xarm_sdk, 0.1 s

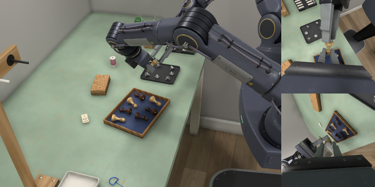R 486 -150 979, 54 60 -60, -70 -7 -71, 29. L 515 -117 950, -36 -40 -84, -74 67 0, 16. Camera 350 897 1670, 15 -76 -63, -99 -15 -5
right.set_servo_cartesian([485.6, -150.4, 978.8, -130.1, 22.4, -59.6])
right.set_gripper_position(222)
left.set_servo_cartesian([515.2, -117.4, 949.6, 179.9, -32.6, -132.1])
left.set_gripper_position(121)

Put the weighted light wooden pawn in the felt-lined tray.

right.set_servo_cartesian([486.0, -150.2, 978.9, -126.7, 8.1, -47.1])
right.set_gripper_position(161)
left.set_servo_cartesian([515.2, -117.3, 949.7, 179.9, -32.7, -132.1])
left.set_gripper_position(4)
